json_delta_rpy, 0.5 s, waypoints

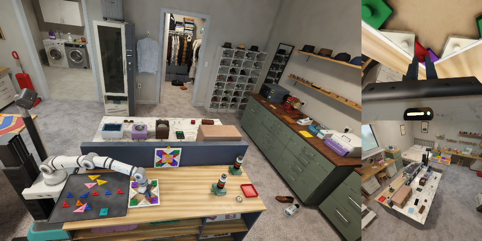R 830 -285 63, 31 -20 -93, 54 84 0, 14. Base. Camera 801 -1061 1255, 20 83 -53, 98 -16 13

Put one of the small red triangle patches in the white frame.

{"arm": {"position": {"x": 1.1, "y": -0.1, "z": -20.7}, "rotation": {"roll": -0.1, "pitch": -0.2, "yaw": 0.2}, "grip": 0.00}, "base": {"forward": -0.1, "left": 0.0, "turn_left": 0.0}}
